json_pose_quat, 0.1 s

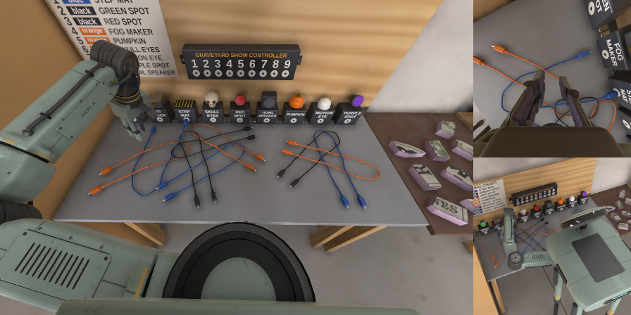R 662 336 106, 10 24 -97, 92 -40 0, 26. Base. Head 1 53. Camera 230 2 539, 60 1 -80, 2 -100 0
{"arm": {"position": [0.662, 0.336, 0.106], "rotation": [0.072, -0.829, -0.543, -0.109], "gripper": 0.026}, "base": [0.000, 0.000, 0.000], "head": [0.022, 0.926]}

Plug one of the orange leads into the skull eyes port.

{"arm": {"position": [0.639, 0.367, 0.105], "rotation": [0.095, -0.719, -0.681, -0.095]}}
